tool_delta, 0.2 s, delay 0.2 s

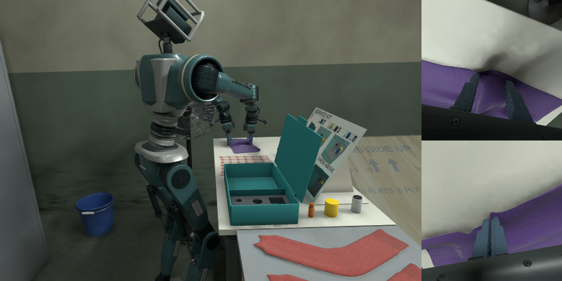R 222 475 1548, -1 100 2, -11 1 -99, 2. L 99 463 1552, 17 99 0, -11 2 99, 40. Base. Camera 1309, -1 28 96, 100 3 0

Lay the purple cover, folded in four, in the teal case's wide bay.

R500501508500500500501 L501501510500500499500 B500500500
